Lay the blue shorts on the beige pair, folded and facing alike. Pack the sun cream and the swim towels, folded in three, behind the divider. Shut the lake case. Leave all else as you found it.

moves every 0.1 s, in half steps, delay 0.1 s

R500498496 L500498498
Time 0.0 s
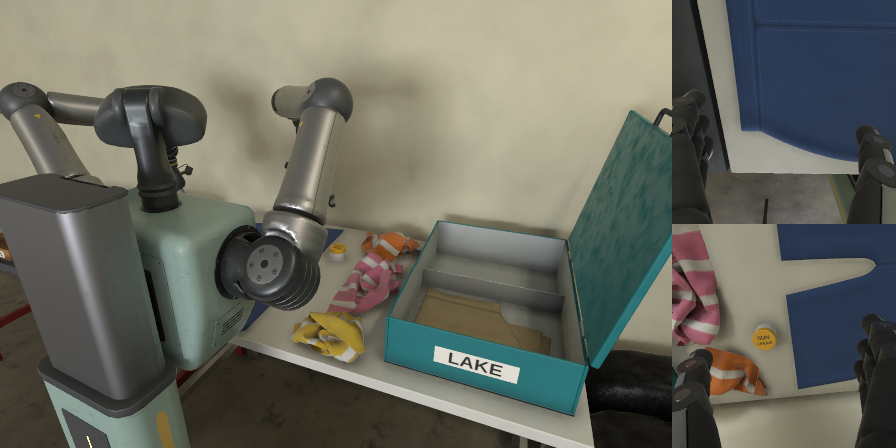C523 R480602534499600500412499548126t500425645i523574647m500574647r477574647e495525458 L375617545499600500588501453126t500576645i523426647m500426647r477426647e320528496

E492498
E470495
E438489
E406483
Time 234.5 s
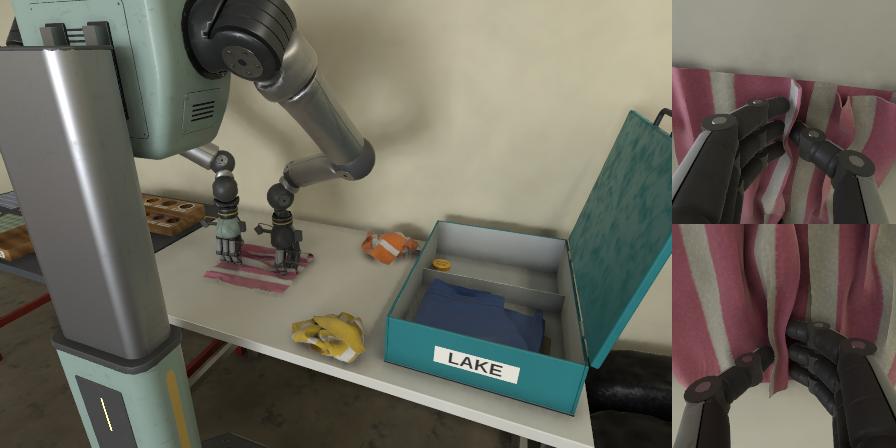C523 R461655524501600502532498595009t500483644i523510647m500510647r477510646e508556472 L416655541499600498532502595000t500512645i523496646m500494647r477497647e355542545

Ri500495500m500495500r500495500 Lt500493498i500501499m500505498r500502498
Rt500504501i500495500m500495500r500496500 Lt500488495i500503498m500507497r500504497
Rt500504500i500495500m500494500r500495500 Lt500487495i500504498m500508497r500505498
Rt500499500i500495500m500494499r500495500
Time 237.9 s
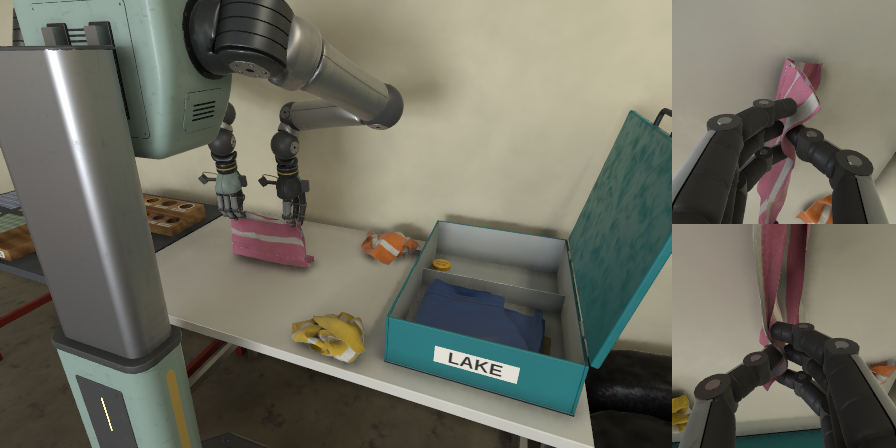C523 R468616530503599514528486595000t500489645i523499645m500507648r477497644e524528482 L422616544504599513528486595000t500510644i523501644m500493647r477501645e355519555

R534422511514494496500e533410500 L532424501512494497500e558412512
R538424511513494498500e536414489 L535426499515492497500e564408503
R543428510513492498500e537432473 L540428495515492497500e574410497
R549430509514490496500 L543430493513492498500e579408486
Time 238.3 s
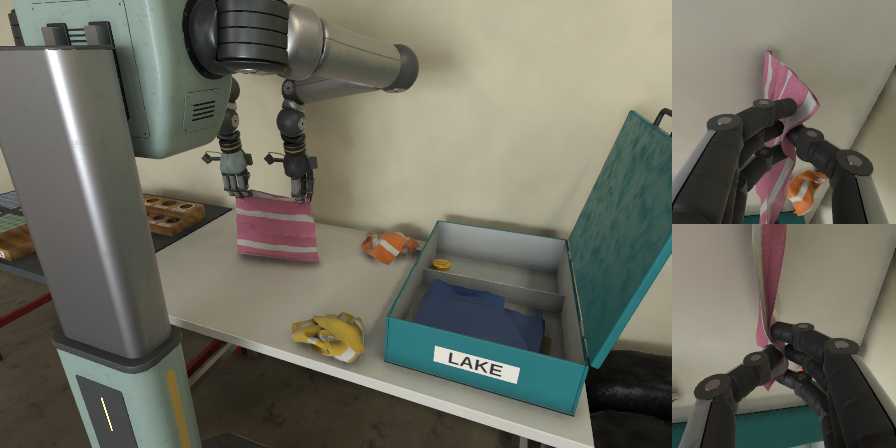C523 R476599534505597524524476594000t500490645i523499645m500507648r477497644e532509482 L429599545506597524523476594000t500510644i523501644m500493647r477501645e366499558

R550434508514490496500 L545432492513490498500e580408476
R549432509515490497500 L545432492513490498500e581408466
R549432509513492498500 L543434493513492498500e573410457
R549432509512492497500 L543434493515492497500e569410448
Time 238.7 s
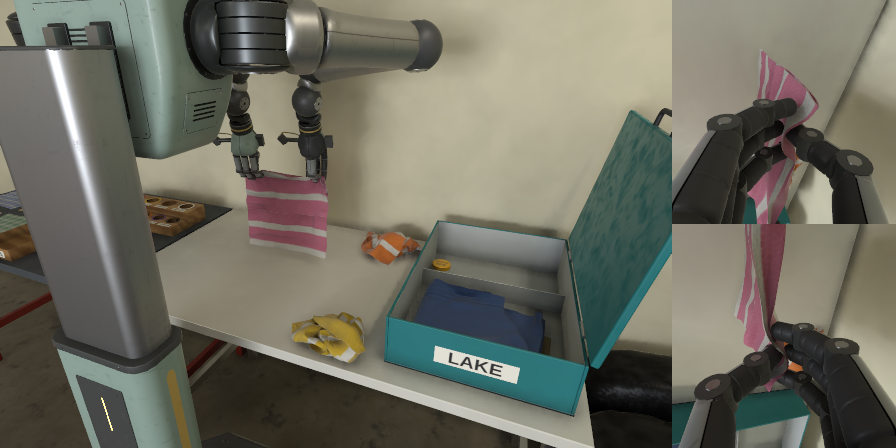C523 R487584536505594535516465592000t500490645i523499645m500507648r477497644e541499471 L439584545505594534516465592000t500510644i523501644m500493647r477501645e384479553

R546434508514492496500 L543434493515490497500e564414441
R550434510515490497500 L544434495513490498500e560420435
R553436511515490497500 L549436494513490498500e553442439
R555440512515490497500 L553440494515490497500e554454436
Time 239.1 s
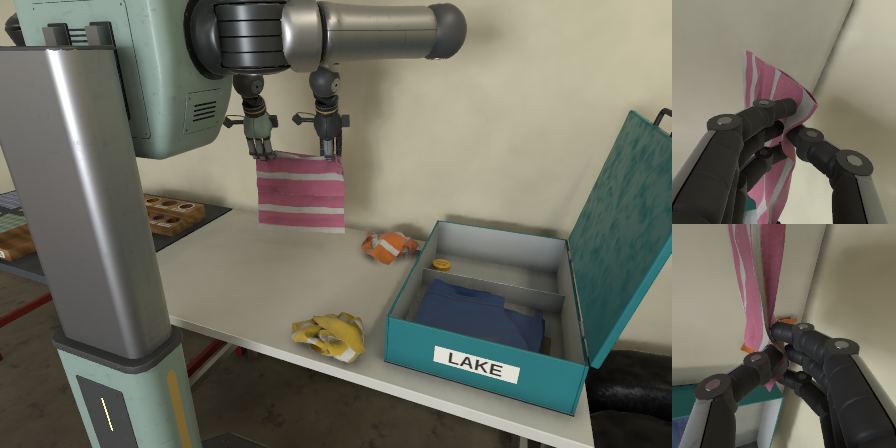C523 R498570539504589545509455589000t500490645i523499645m500507648r477497644e548493458 L449570544504589545509455589000t500510644i523501644m500493647r477501645e399459540

R554446513513490498500 L552448495513490498500e554462433
R550454510512490500500e515506442 L546454494512490500500e547476443
R543462510511492498500 L537462495512492500500
R532470508509494499500 L529470498509494499500
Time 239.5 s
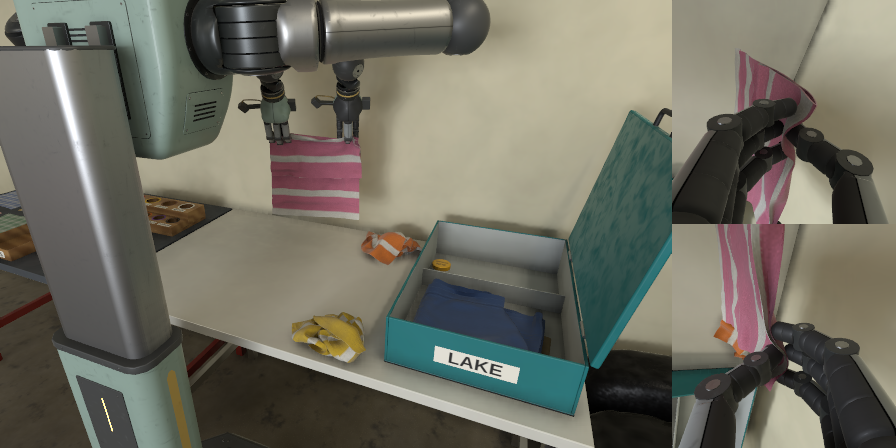C523 R510558542501584554502446584000t500490645i523499645m500507648r477497644e552492444 L461558543501584554502446584000t500510644i523501644m500493647r477501645e410451527

R515482505 L512484500
L500494500
L493498500502500499500
hold
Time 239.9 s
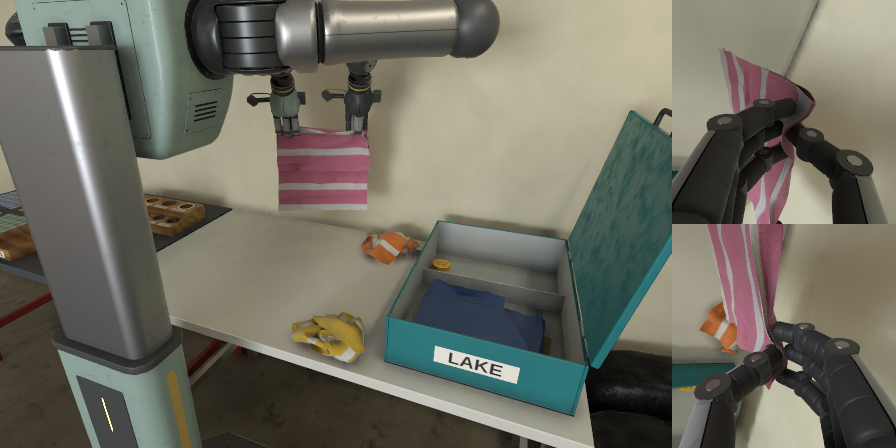C523 R515554543499582557500443582000t500490645i523499645m500507648r477497644e553492439 L466554543500582557500443582000t500510644i523501644m500493647r477501645e413450523

hold
L496500498
hold
hold
